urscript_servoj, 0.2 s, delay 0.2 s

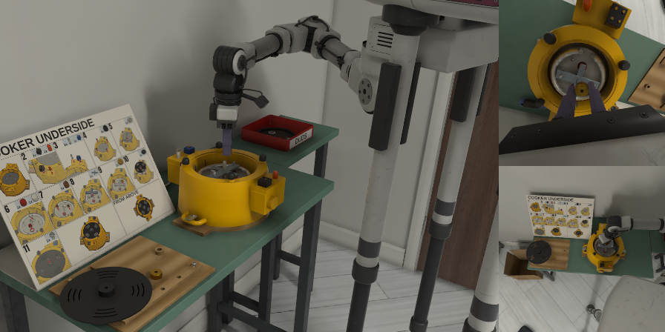R joints 23 100 -87 129 -80 86 -121, 510 251 937, 0 0 -100, -74 68 1, 24. Torso joints 634. Base. Camera -462 1044 1447, 68 -61 -41, -65 -76 4
servoj([0.3978, 1.7401, -1.5138, 2.2597, -1.4029, 1.5017, -2.1069])
rq_move(200)
set_torso([0.634])
set_base([0.000, 0.000, 0.0000])

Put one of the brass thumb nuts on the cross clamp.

servoj([0.5390, 1.7039, -1.5055, 2.2905, -1.4272, 1.5299, -2.5466])
rq_move(255)
